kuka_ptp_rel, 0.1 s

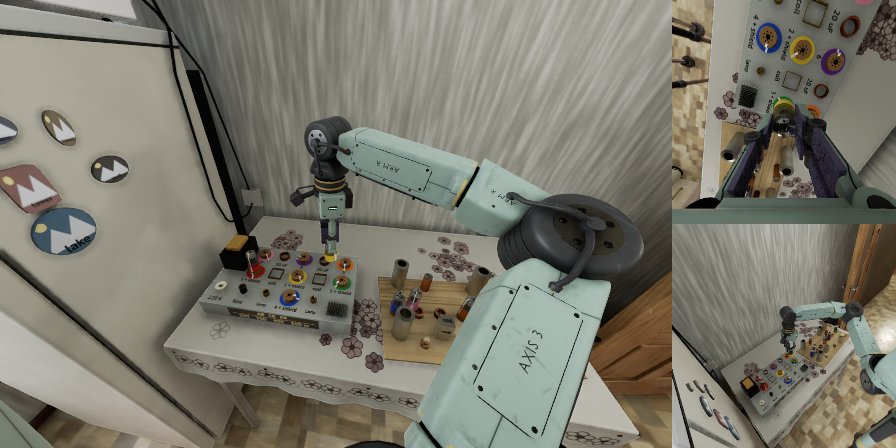R joints 28 114 -75 103 -63 98 -42, 623 219 211, 0 0 -100, 85 53 0, 27. Torso joints 570. Base. Head 24 35. Camera 237 35 566, 75 33 -58, 40 -91 0

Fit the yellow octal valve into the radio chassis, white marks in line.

PTP_REL {A1 -3.61, A2 -1.20, A3 -0.81, A4 -0.95, A5 -1.46, A6 -0.12, A7 3.63}
GRIP(17.1)
